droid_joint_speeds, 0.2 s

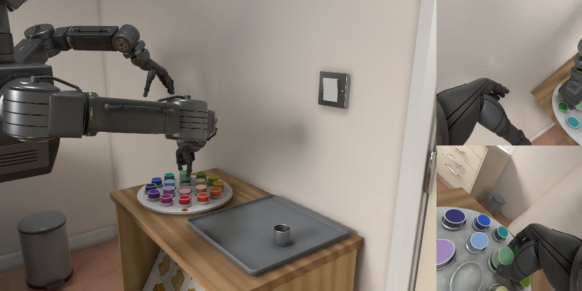R joints 81 9 -100 64 114 -48 -48, 547 83 57, -1 -1 -100, -1 100 -1, 18, tips 13 18 104, 13 59 105, 6 38 53, -9 35 47, -18 35 43. L joints 129 54 -116 111 82 -67 59, 536 217 303, 0 0 -100, -100 0 0, 81, tips 13 10 103, 18 -89 104, 3 -90 105, -11 -90 102, -24 -88 86. Torso joints 737. Base. Camera -52 -960 481, 55 79 -27, 82 -58 -1

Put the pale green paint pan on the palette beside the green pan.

[-0.01, -0.02, 0.01, -0.03, 0.00, -0.01, -0.01, 0.97, 0.000, 0.000, 0.000, 0.000, 0.000, 0.000, 0.000, 0.000, 0.000, 0.000, 0.000, 0.000, 0.000, 0.000, 0.000, 0.00, 0.00, 0.00, 0.00, 0.00, 0.00, 0.00, 0.00, 0.000, 0.000, 0.000, 0.000, 0.000, 0.000, 0.000, 0.000, 0.000, 0.000, 0.000, 0.000, 0.000, 0.000, 0.000, 0.000, 0.000, 0.000, 0.00]
